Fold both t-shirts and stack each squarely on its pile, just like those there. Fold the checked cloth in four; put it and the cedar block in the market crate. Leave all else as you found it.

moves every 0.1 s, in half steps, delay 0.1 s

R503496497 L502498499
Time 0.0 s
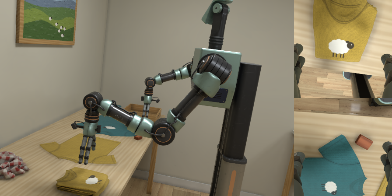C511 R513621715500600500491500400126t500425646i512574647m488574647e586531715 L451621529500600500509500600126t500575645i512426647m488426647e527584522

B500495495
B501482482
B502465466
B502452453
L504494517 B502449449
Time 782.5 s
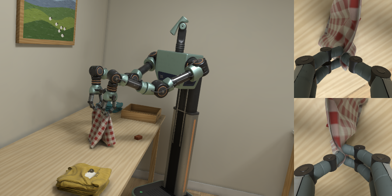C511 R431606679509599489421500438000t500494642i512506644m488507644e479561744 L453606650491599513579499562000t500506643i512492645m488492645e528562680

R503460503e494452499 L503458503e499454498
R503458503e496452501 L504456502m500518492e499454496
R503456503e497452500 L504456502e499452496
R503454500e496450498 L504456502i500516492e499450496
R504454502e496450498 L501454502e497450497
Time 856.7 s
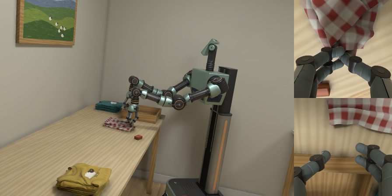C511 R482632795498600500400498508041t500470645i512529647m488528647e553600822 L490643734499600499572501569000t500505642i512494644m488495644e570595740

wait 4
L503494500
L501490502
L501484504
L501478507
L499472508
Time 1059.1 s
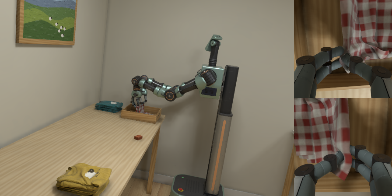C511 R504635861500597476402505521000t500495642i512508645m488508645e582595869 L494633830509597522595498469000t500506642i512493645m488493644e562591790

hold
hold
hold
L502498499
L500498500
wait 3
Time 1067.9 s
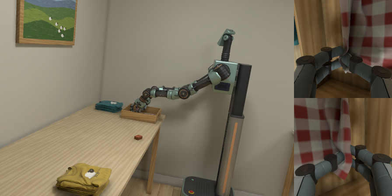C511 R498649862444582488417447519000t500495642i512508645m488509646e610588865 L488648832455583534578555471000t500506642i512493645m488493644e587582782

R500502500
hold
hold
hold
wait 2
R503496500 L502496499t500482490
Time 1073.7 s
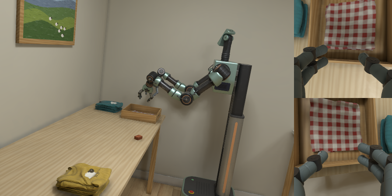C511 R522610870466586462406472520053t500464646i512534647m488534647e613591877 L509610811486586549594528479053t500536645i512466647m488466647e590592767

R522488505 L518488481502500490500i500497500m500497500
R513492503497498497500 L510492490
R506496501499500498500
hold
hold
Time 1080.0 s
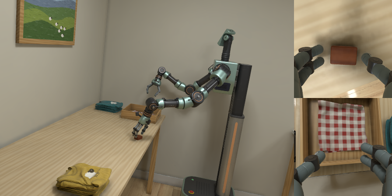C511 R525608870470586459405477521059t500461646i512537647m488538647e614591880 L504651697475595519559500581062t500539645i512460647m488461647e593581712

L503518503t500501500i500501500m500501500
hold
hold
Lm500499500
hold
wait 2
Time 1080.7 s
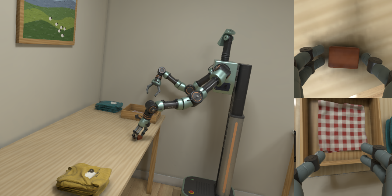C511 R525608870470586459405477521059t500461646i512537647m488538647e614591880 L504654697475595518559500581062t500540645i512461647m488461647e592581713

Lt500492500i500508500m500509500
Lt500488500i500512500m500512500
Lt500489500i500511500m500512500
Lt500496499i500503499m500503499
Lt500491497i500506498m500506498
Lt500485496i500510497m500510497
Lt500485496i500511498m500511498
Lt500484496i500512497m500512497
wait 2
L504490502i500512498m500512498
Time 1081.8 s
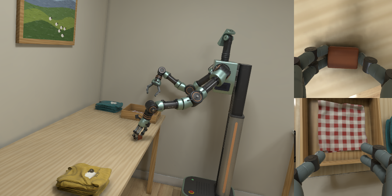C511 R525608870470586459405477521059t500461646i512537647m488538647e614591880 L504654697475595518559500581045t500531645i512469646m488469646e592581713

L503480503500502500500
L503470503
L502462506500502500500
L503456510500502500500
L503450513500504500500
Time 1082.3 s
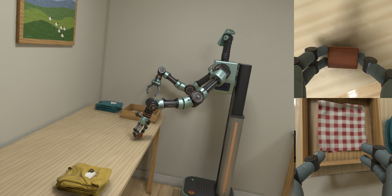C511 R525608870470586459405477521059t500461646i512537647m488538647e614591880 L504648698475595519560500580045t500531645i512469647m488469646e595581710

L503452516500504500500
L501458520500506500500
L497462528500508500500
L495464538500510500500
L492464553500512500500
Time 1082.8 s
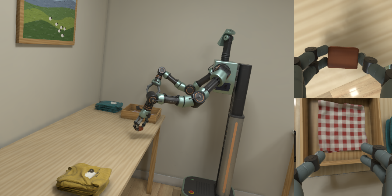C511 R525608870470586459405477521059t500461646i512537647m488538647e614591880 L504638702476595519563500577045t500531645i512469647m488469646e596581709

L489466566500514500500
L487466575500516500500
L484468582500518500500
L484472591500520500500
L485476592500520500500
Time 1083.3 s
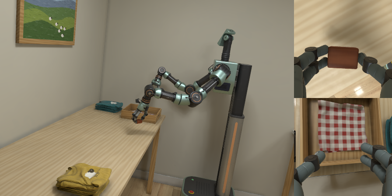C511 R525608870470586459405477521059t500461646i512537647m488538647e614591880 L500630721479595523574500567045t500531645i512469647m488469646e590583718

L486478594500520500500
L487480595500522500500
L491484597500522500500
L494486595500522500500
L499490591500520500500
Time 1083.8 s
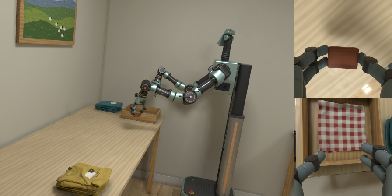C511 R525608870470586459405477521059t500461646i512537647m488538647e614591880 L496626743484595526585500553045t500531645i512469647m488469646e585584730

L502494588500520500500
L508496586501520502500
L511498586501518502500
L513500590500518500500
L515498591500516500500
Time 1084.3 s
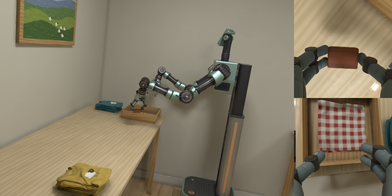C511 R525608870470586459405477521059t500461646i512537647m488538647e614591880 L498625769489595529593500536045t500531645i512469647m488469646e582585747

L516500595500514500500
L517502597500514500500
L517502594500514500500
L518500591500512500500
L518502591500512500500
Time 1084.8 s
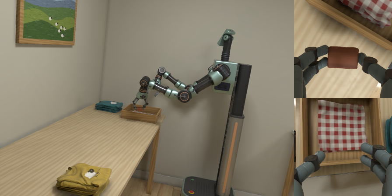C511 R525608871470586459405477521059t500461646i512537647m488538647e614591880 L501626793493595530597500523045t500531645i512469647m488469646e583585763

L518504589500512500500
L518506583501510502500
L519506577501508502500
L520506572500508500500
L518506563500508500500
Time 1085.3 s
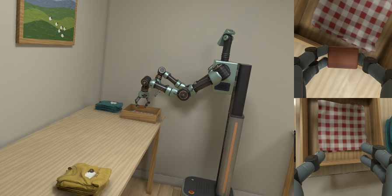C511 R525608871470586459405477521059t500461646i512537647m488538647e614591880 L505628813495595530599500515045t500531645i512469647m488469646e584584774

L514508553500506500500
L514512545501506502500
L512522534
L511534527500504500500
L511542520
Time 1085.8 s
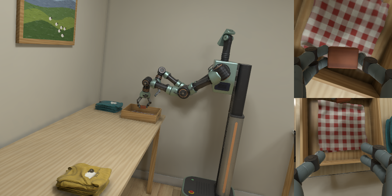C511 R525608871470586459405477521059t500461646i512537647m488538647e614591880 L509631827497595531600500510045t500531645i512469647m488469646e586582782

L509544514500504500500
L508542509
L506536508
L507528505
L505520503501502502500
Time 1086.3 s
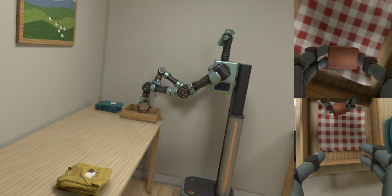C511 R525608871470586459405477521059t500461646i512537647m488538647e614591880 L510643831498595530600500507045t500531645i512469647m488469646e586580783

hold
L504500499500500500500
hold
hold
hold
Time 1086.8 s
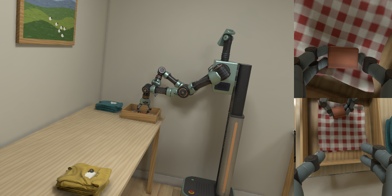C511 R525608871470586459405477521059t500461646i512537647m488538647e614591880 L511646831498595531600500507045t500531645i512469647m488469646e585580783

hold
L503498497
L502498496
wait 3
L503500497
L503502497
L504506499
L504506499
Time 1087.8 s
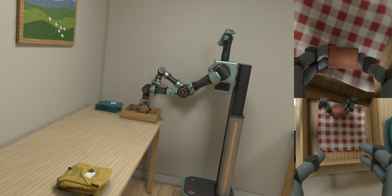C511 R525608871470586459405477521059t500461646i512537647m488538647e614591880 L510646831498595531600500507045t500531645i512469647m488469646e585580783

L504506499
L503506497
L503506497
L503504497
L503502497
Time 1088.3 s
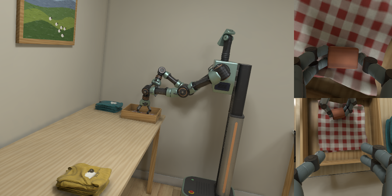C511 R525608871470586459405477521059t500461646i512537647m488538647e614591880 L510649831498595531600500507045t500531645i512469647m488469646e585579783

L504502499
L504502499
L504502499
L503502497
L503500497
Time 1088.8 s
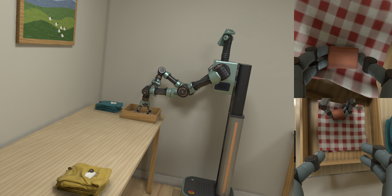C511 R525608871470586459405477521059t500461646i512537647m488538647e614591880 L511650831498595531600500507045t500531645i512469647m488469646e584579783

L503500497
L504502499
hold
hold
hold
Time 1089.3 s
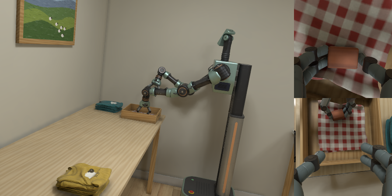C511 R525608871470586459405477521059t500461646i512537647m488538647e614591880 L511651831498595531600500507045t500531645i512469647m488469646e584579783

L503498497
hold
L503498497
L503498497
L504500499
L504500499
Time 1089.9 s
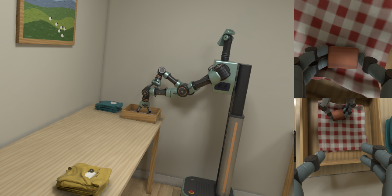C511 R525608871470586459405477521059t500461646i512537647m488538647e614591880 L511651831498595531600500507045t500531645i512469647m488469646e584579783

L504500499
L503496497
hold
hold
L504498499
hold
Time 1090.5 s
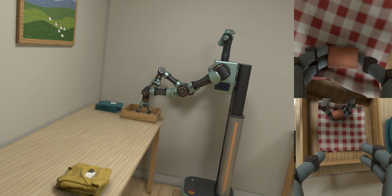C511 R525608871470586459405477521059t500461646i512537647m488538647e614591880 L510652831498595531600500507045t500531645i512469647m488469646e584578783

hold
Lt500486496
Lt500493499i500506499m500506499
Lt500501500i500499500m500499500
Lt500502500i500498500m500498500
Lt500502500i500497500m500497500
hold
Li500499500m500499500
L503494497t500504500i500496500m500497500
Lt500501500i500499500m500499500
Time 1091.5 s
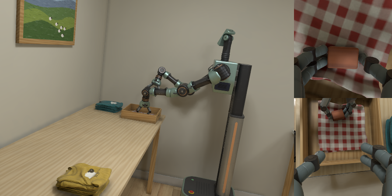C511 R525608871470586459405477521059t500461646i512537647m488538647e614591880 L510652831498595531600500507051t500534645i512466647m488466646e584578783

L505494496t500504500i500496500m500496500
L506494498
L504494499
hold
hold
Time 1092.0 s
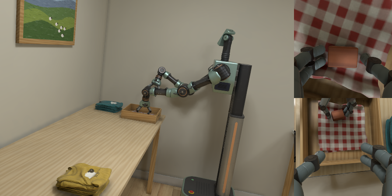C511 R525608871470586459405477521059t500461646i512537647m488538647e614591880 L511651831498595531600500507059t500539645i512462647m488462646e584579783

L503486497t500501500
L503474497t500502500i500499500m500499500
L505460496
L505452493500502500500t500501500m500499500
L502446490501506502500
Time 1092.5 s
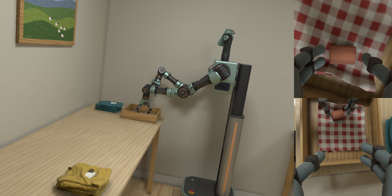C511 R525608871470586458405477521059t500461646i512537647m488538647e614591880 L511644830498595531600500506062t500540645i512462647m488462646e586581783

L500444487504508502500
L500446482505512503500
L500448477505516503500
L499450473508516504500
L499452473508516504500
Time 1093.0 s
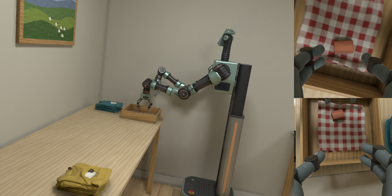C511 R525608871470586458405477521059t500461646i512537647m488538647e614591880 L510632827499594534600503496062t500540645i512462646m488462646e587583781

L500462474505512503500
L500472482504510502500
L502484490
hold
hold
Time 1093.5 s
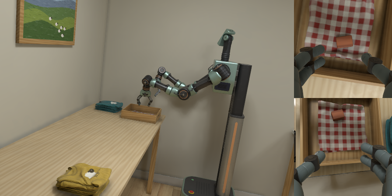C511 R525608871470586459405477521059t500461646i512537647m488538647e614591880 L510625822500592538599505488062t500540645i512462646m488462646e585584777

hold
hold
L504486489503502503500
L507474477506504508500
L508462465509508511500
L510456461510508512500
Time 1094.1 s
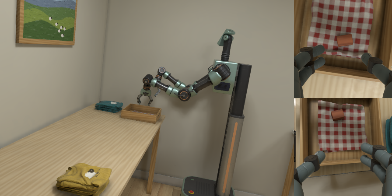C511 R525608871470586458405477521059t500461646i512537647m488538647e614591880 L510620819497591542598510486062t500540645i512462646m488462646e587587774

L510452458509510514500
L511452460509510514500
L508458465509508511500
L507468474506506508500
L506482485504504505500
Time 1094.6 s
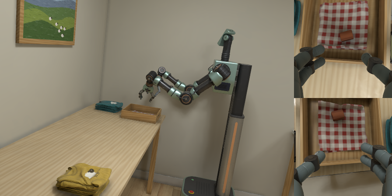C511 R525608870470586459405477521059t500461646i512537647m488538647e614591880 L512610809491587549596522480062t500540645i512462646m488462646e588591765

hold
hold
hold
L502496499
B499500500
B493500500
